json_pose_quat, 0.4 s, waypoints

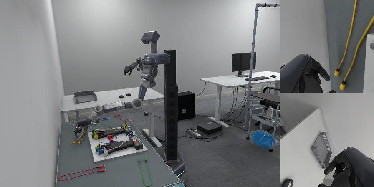R 321 -446 1074, 20 -61 -77, 95 31 0, 11, tips 16 28 125, 15 65 126, 6 43 74, -10 41 66, -21 39 60. L 617 559 806, 4 79 -62, -100 5 0, 12, tips 15 -28 124, 15 -66 125, 7 -44 74, -10 -40 66, -22 -39 59. Base. Camera 152 1898 1451, 1 -97 -25, -100 0 -4
{"right": {"position": [0.321, -0.446, 1.074], "rotation": [0.278, 0.553, 0.760, -0.200], "gripper": 0.011, "thumb": [0.016, 0.028, 0.125], "index": [0.015, 0.065, 0.126], "middle": [0.006, 0.043, 0.074], "ring": [-0.010, 0.041, 0.066], "little": [-0.021, 0.039, 0.060]}, "left": {"position": [0.617, 0.559, 0.806], "rotation": [0.318, -0.619, 0.652, 0.301], "gripper": 0.012, "thumb": [0.015, -0.028, 0.124], "index": [0.015, -0.066, 0.125], "middle": [0.007, -0.044, 0.074], "ring": [-0.010, -0.040, 0.066], "little": [-0.022, -0.039, 0.059]}, "base": [0.000, 0.000, 0.000]}

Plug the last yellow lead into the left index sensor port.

{"right": {"middle": [0.006, 0.043, 0.075]}, "left": {"position": [0.618, 0.570, 0.784], "rotation": [0.326, -0.619, 0.652, 0.294], "gripper": 0.004, "thumb": [0.016, -0.036, 0.123], "index": [0.016, -0.059, 0.124], "middle": [0.007, -0.043, 0.073], "ring": [-0.010, -0.040, 0.065], "little": [-0.021, -0.039, 0.059]}}
